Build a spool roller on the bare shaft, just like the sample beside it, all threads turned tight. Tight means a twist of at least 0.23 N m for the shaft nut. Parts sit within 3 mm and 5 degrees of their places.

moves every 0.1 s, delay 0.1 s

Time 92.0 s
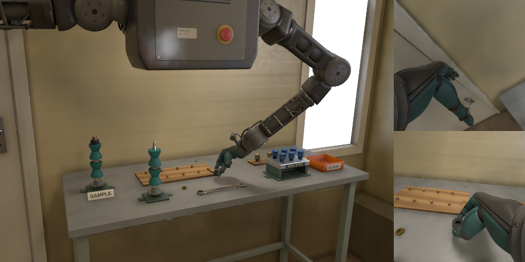C513 R521612567451587489477500597013t516527624i515566625m507544569r490540560e617510542 L349477547500600499540499408096t515512623i521394624m504394625r487393622e357475448

R470463473m500500497
R468465472500501500500t501510498i502489497m500500497r500501498
R468467470500501500500t500509498i501491498m500500497r500501498
R467468470500502500500m500501498
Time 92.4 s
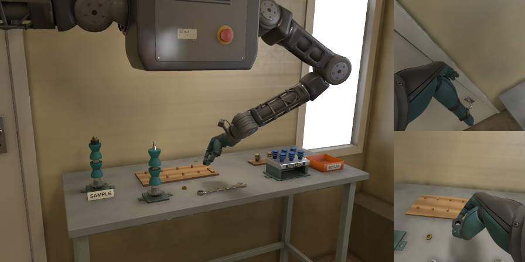C513 R510599557451587490479500598014t516527624i515566625m507544565r490541558e617510542 L349477547501600499540499408096t515512623i521394624m504394625r487393622e357475447

R466468471i501491498r500501499
R465469471500502501500e486526484
R465469471
R464469471500502500500
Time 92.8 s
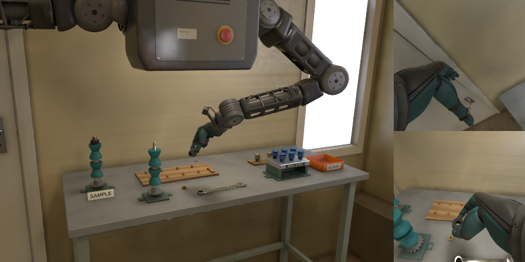C513 R497586545451587491482500598014t515527624i515566626m507545564r490543556e613519536 L349477547500600499540499408096t515512623i521394624m504394625r487393622e357475447

R464470471
R463470472500501500500
R464471475500501500500e464532473
R468475480e465527478
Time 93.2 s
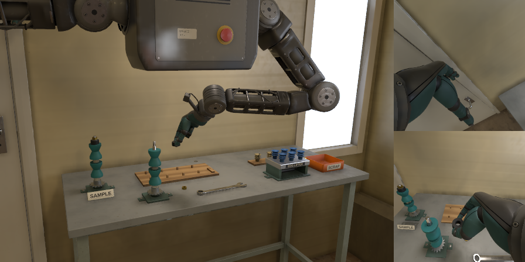C513 R480572533451587492484500599014t515527624i515566626m507545564r490543556e599536523 L349477547500600499540499408096t515512623i521394624m504394625r487393622e357475447

R475481487500501501500e471520483
R487490494e484510490
R496496498e494503496
R500500500e499500500
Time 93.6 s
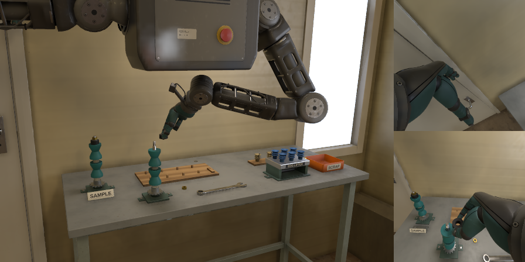C513 R473567529451587493485500599014t515527624i515566626m507545564r490543556e591541518 L349477547500600499540499408096t515512623i521394624m504394625r487393622e357475447

Re499500500
hold
hold
R490501499
R481503498
